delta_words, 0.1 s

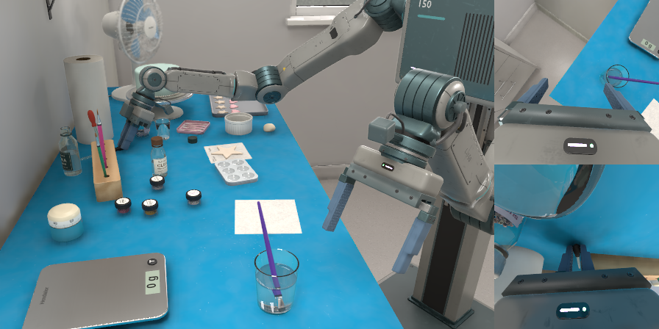R -359 525 1220, -42 85 -32, 61 0 -79, 14. L 160 365 512, -38 88 -29, -61 0 79, 110. Camera 542, 0 44 90, 100 0 0

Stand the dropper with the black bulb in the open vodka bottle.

R left 1 close 3 L right 0
